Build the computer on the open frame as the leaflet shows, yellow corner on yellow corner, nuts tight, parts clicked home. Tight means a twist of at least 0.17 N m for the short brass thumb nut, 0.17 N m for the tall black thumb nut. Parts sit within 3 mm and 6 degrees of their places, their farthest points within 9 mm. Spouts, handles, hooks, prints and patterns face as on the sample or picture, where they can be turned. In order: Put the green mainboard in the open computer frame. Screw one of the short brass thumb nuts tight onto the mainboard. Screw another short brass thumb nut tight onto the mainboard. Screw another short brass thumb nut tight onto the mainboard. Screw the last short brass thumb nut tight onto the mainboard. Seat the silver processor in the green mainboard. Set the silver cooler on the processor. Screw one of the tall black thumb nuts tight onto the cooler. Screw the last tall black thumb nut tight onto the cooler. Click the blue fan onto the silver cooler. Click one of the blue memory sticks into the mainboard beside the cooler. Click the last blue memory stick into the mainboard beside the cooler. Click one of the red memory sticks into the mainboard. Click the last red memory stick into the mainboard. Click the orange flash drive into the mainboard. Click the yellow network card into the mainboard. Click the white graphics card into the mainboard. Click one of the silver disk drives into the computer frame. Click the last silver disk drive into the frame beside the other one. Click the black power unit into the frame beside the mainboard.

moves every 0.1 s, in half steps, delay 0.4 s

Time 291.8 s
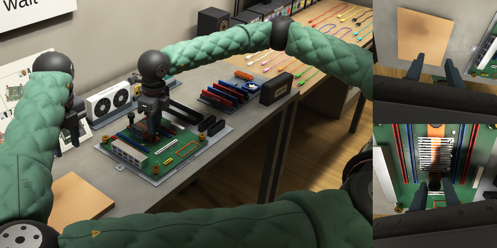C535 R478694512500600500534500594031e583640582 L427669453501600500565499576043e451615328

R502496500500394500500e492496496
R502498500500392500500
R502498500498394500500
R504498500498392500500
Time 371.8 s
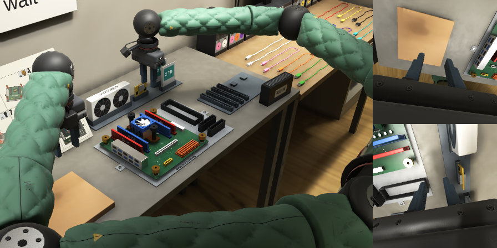C535 R468685569501600500424501565033e595633588 L427669453500600500565500576043e451617328

R500500506
hold
hold
hold
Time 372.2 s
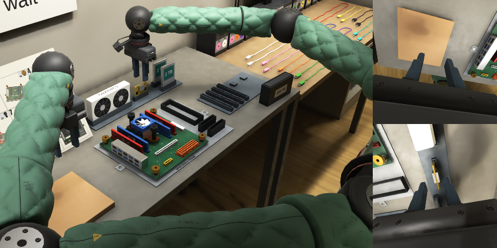C535 R461688582501600500424501565033e589635585 L427669453501600500565500576043e451617328

hold
hold
R502498498
hold
hold
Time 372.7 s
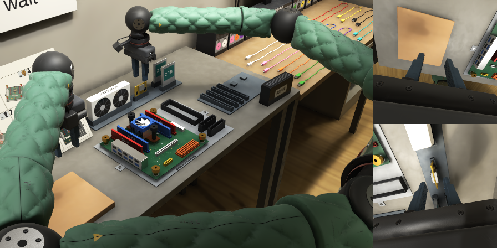C535 R461688582500600500424500565033e589635585 L427669453501600500565499576043e451617328

hold
R504512500
R504526498498500502500
R504538500
R504540500
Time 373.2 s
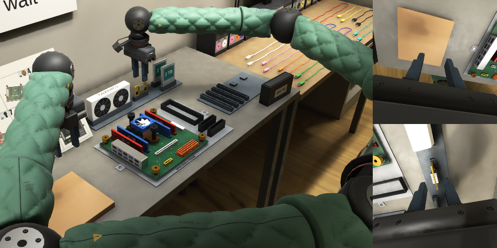C535 R461688582500600500424500565033e589635585 L427669453501600500565499576043e451617328

R504534500
R502522500
R502508500
hold
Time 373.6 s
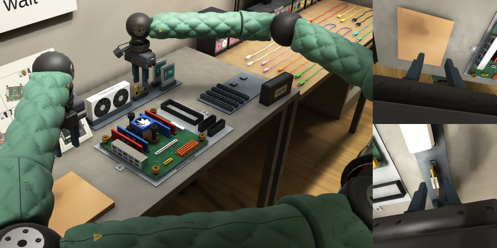C535 R461695582500600499424500565033e589638585 L427669453501600500565500576043e451617328

R504498500
R504498500500500500466
hold
hold
